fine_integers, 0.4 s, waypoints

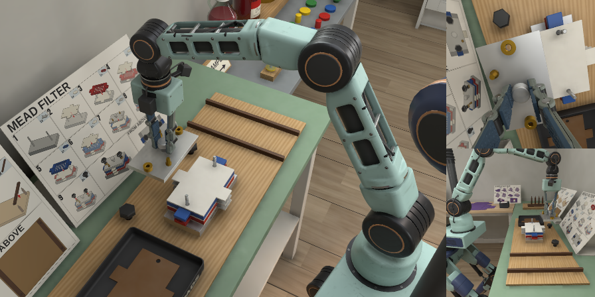R 565 98 974, -1 1 -100, -98 -18 0, 26. Base. Camera -52 665 1824, 42 -54 -73, -79 -62 1
56510,9834,97368,-24162,20049,136,2635,0,0,0

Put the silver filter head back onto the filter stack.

46851,8083,96762,-24152,20045,122,0,-1,-2,0
